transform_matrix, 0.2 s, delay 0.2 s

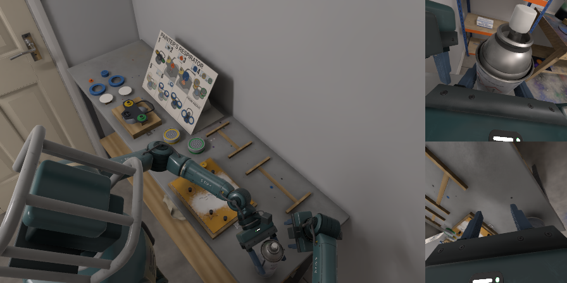R 541 -171 80, 3 38 -92, -49 -80 -34, 60. L 422 -204 102, -11 -88 -47, -99 12 1, 66. Base. Camera 86 -356 1049, 39 51 -77, 79 -61 0
right matrix: 0.872 -0.489 0.026 0.541 -0.461 -0.801 0.382 -0.171 -0.166 -0.345 -0.924 0.080; gripper: 0.060
left matrix: -0.046 -0.993 -0.110 0.422 -0.463 0.119 -0.878 -0.204 0.885 0.011 -0.465 0.102; gripper: 0.066
base: 0.000 0.000 0.000

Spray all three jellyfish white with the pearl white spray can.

right matrix: 0.871 -0.490 0.026 0.541 -0.462 -0.800 0.382 -0.171 -0.166 -0.345 -0.924 0.081
left matrix: -0.049 -0.993 -0.108 0.421 -0.460 0.119 -0.880 -0.206 0.887 0.006 -0.463 0.079; gripper: 0.056
